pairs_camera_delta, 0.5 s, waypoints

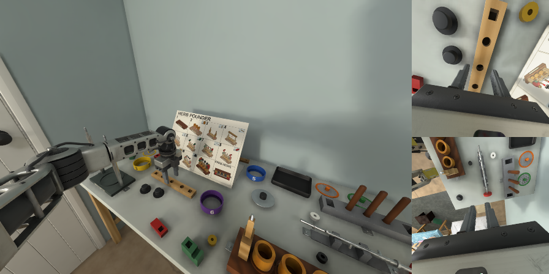R 440 41 202, 1 90 43, 51 -38 77, 21. L -155 180 618, 0 90 44, 53 -37 76, 48. Base. Camera 476, 0 -90 -44

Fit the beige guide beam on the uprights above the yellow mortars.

R: position x=+0 y=+0 z=+0 rotation rx=+0.0 ry=+0.1 rz=+0.0 | L: position x=-1 y=+25 z=+12 | base forward=+0 left=+0 turn_left=+0.0
